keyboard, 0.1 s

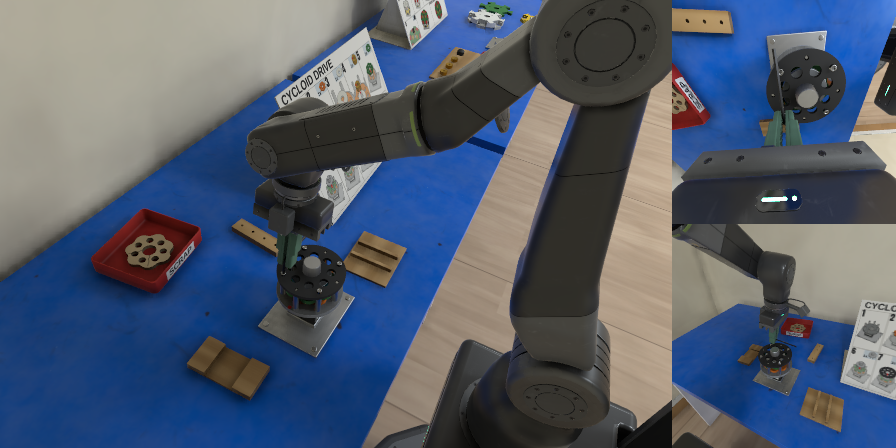R -26 581 520, -7 99 -13, 89 0 -46, 4. Base. Camera 736, 6 69 72, 100 -9 0

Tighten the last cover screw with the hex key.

> x4
